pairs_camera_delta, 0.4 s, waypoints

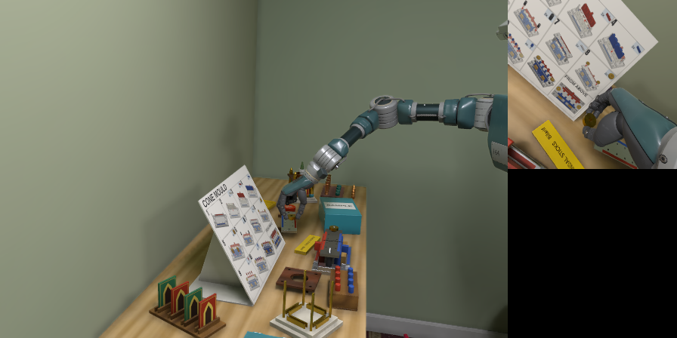R 128 154 1546, -3 97 23, -100 -5 8, 22, tips 15 29 124, 24 66 126, 6 66 125, -10 42 56, -22 42 51. Base. Camera 617, 3 -97 -24

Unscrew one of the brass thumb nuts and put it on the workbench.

position x=-19 y=+56 z=+50 rotation rx=+0.3 ry=+7.2 rz=+1.7 grip=-14 thumb thumb_x=+2 thumb_y=+12 thumb_z=-3 index index_x=-1 index_y=-7 index_z=-2 middle middle_x=+1 middle_y=-4 middle_z=-1 ring ring_x=+0 ring_y=+0 ring_z=+0 little little_x=+1 little_y=-1 little_z=+1 | base forward=+0 left=+0 turn_left=+0.0
